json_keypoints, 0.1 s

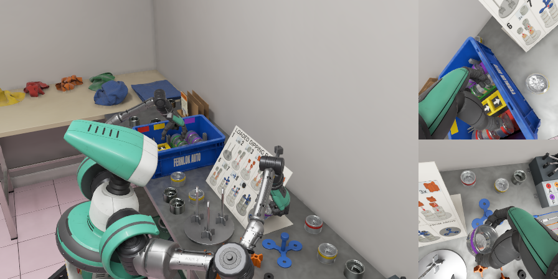R 563 -175 209, -22 50 -84, 70 -52 -49, 60, tips 15 9 125, 24 83 125, 6 85 125, -10 42 56, -22 42 51. L 441 432 199, -23 17 -96, -97 0 23, 74, tips 15 -3 124, 23 -91 125, 7 -91 125, -10 -40 66, -22 -39 59. Base. Camera -87 -1046 1059, 38 79 -49, 90 -43 1
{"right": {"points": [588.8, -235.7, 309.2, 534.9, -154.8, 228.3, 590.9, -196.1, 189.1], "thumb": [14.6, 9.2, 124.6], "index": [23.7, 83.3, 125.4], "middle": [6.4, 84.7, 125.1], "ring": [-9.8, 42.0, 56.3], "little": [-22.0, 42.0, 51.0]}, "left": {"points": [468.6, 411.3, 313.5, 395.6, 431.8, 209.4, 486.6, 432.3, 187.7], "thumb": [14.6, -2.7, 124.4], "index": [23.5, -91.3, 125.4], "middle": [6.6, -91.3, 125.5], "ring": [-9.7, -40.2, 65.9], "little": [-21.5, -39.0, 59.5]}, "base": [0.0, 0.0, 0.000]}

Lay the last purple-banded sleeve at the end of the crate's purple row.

{"right": {"points": [603.9, -193.7, 336.8, 552.7, -108.0, 262.6, 596.9, -138.6, 225.5], "thumb": [16.0, 28.9, 122.4], "index": [22.6, 72.7, 124.4], "middle": [6.4, 74.9, 123.2], "ring": [-9.9, 41.8, 56.6], "little": [-21.7, 42.0, 50.9]}, "left": {"points": [478.3, 359.9, 341.1, 408.4, 373.9, 233.8, 500.2, 376.4, 215.2], "thumb": [14.7, -2.7, 124.4], "index": [23.4, -91.0, 125.4], "middle": [6.5, -91.0, 125.5], "ring": [-9.7, -39.7, 65.1], "little": [-21.4, -39.0, 59.5]}, "base": [0.0, 0.2, 0.000]}
